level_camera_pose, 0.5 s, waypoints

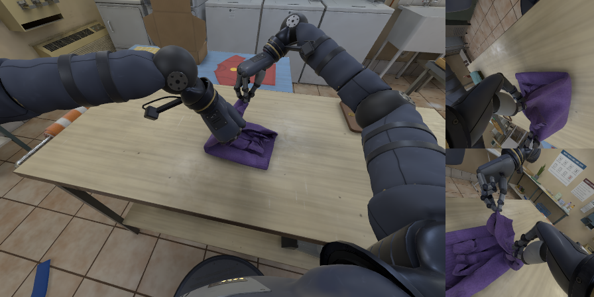R 75 311 479, -15 98 -13, -93 -18 -31, 0, tips 16 37 126, 25 49 125, 7 52 126, -10 43 56, -22 42 51. L 20 314 343, 31 61 73, -47 -56 68, 0, tips 14 -35 126, 18 -49 125, 8 -48 125, -10 -43 56, -22 -42 51. Base. Head -14 50. Camera 1309, 0 76 64, 100 0 0
R519578370485598487407482469000t500500500i500500500m500500500r500500500l500500500 L505578336531561573453444568000t500500500i500500500m500500500r500500500l500500500 B500500500 E500500

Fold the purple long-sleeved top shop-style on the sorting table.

R521579370485598488420481443000t502528489i496489495m499488494 L507580334532561572482429568000t503471489i502513494m497511494 B500500499
